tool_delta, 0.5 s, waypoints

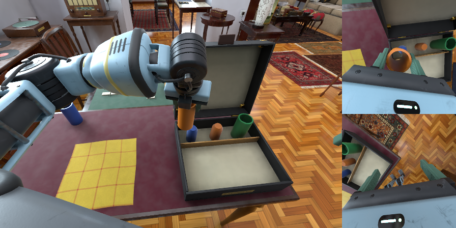R 422 271 151, 10 99 13, 82 -1 -57, 110. L 52 322 346, 10 92 37, 97 0 -25, 55. Base. Head 15 46. Camera 1326, 0 72 69, 100 0 0

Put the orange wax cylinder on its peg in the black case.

R500500500 L542615533496501509492 B500500500
